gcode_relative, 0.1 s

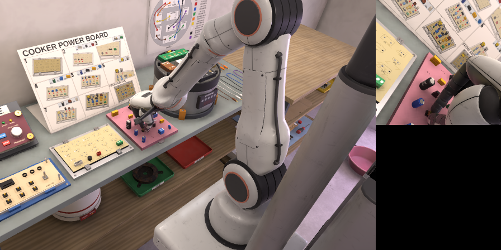R 557 -81 24, 4 -20 -98, 100 -4 5, 0, tips 21 56 176, 23 77 178, 9 62 97, -14 57 87, -29 56 78. Base. Camera -111 488 780, 49 -60 -64, -69 -71 15

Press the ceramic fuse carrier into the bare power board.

G91 G1 X-0.3 Y0.3 Z0.9
M100 (thumb) 0.6 4.1 -0.7
M100 (index) 0.1 -1.5 -1.1
M100 (middle) 0.2 0.0 -1.3
M100 (ring) -0.9 -0.1 -1.4
M100 (little) 0.1 0.1 -1.2
